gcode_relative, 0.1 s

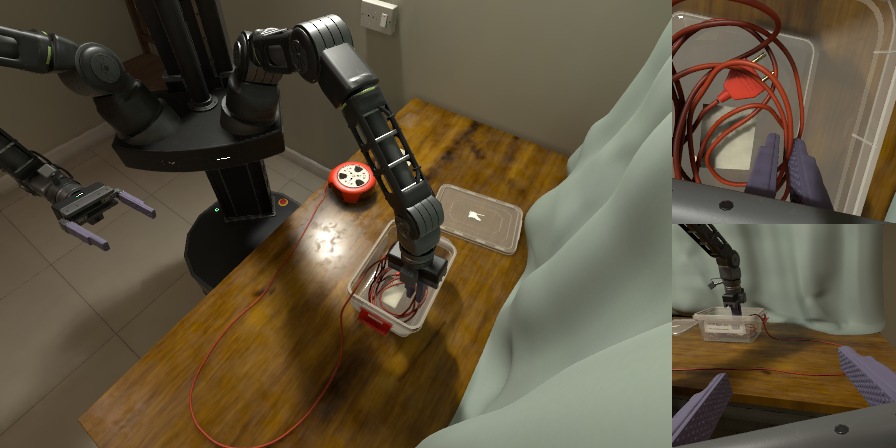R 409 -127 158, 57 81 -12, 81 -54 23, 110. L 607 496 39, 13 14 -98, 69 70 19, 13. Camera 895 267 742, -59 9 -80, 15 99 0

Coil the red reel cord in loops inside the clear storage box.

T2 G91 G1 X0.0 Y0.0 Z0.0 A0.0 B0.0 C0.0 S26.4
